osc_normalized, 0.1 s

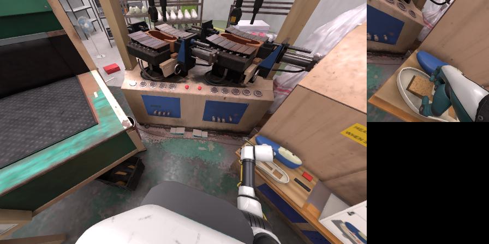R 520 -302 762, 3 -7 -100, 83 -56 6, 27, tips 16 19 107, 16 76 108, 6 45 63, -10 43 56, -22 42 51. Base. Head 19 50. Camera 73 22 1478, 59 21 -78, 33 -94 -1

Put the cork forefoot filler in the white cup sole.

[0.001, 0.001, -0.009, 0.005, -0.007, 0.001, 0.76, 0.000, 0.000, 0.000, 0.000, 0.000, 0.000, 0.000, 0.000, 0.000, 0.000, 0.000, 0.000, 0.000, 0.000, 0.000, 0.000, 0.000, 0.000, 0.000, 0.000]
